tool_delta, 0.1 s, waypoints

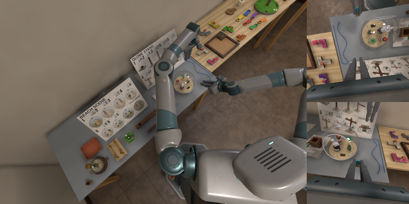R 286 999 538, -46 70 55, 76 0 64, 16. L 173 922 715, 0 100 0, -76 0 -64, 13. Base. Camera 1898, -8 93 37, 100 9 0

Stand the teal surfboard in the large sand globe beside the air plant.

R493410479499498500484 L499500500 B500500500
